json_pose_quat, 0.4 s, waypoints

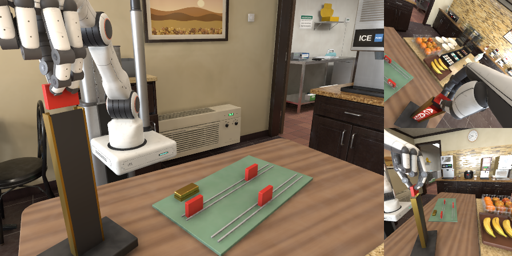R 623 -351 360, 3 1 -100, 98 21 3, 7, tips 22 52 177, 34 81 178, 9 81 178, -14 61 79, -31 59 72. Camera 1095 -450 421, -74 59 -32, 62 78 -2
{"arm": {"position": [0.623, -0.351, 0.360], "rotation": [0.009, 0.630, 0.776, 0.012], "gripper": 0.007, "thumb": [0.022, 0.052, 0.177], "index": [0.034, 0.081, 0.178], "middle": [0.009, 0.081, 0.178], "ring": [-0.014, 0.061, 0.079], "little": [-0.031, 0.059, 0.072]}}

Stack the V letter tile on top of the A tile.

{"arm": {"position": [0.623, -0.351, 0.351], "rotation": [0.012, 0.630, 0.776, 0.017], "gripper": 0.000, "thumb": [0.023, 0.065, 0.173], "index": [0.032, 0.075, 0.176], "middle": [0.008, 0.075, 0.175], "ring": [-0.014, 0.062, 0.079], "little": [-0.030, 0.058, 0.072]}}
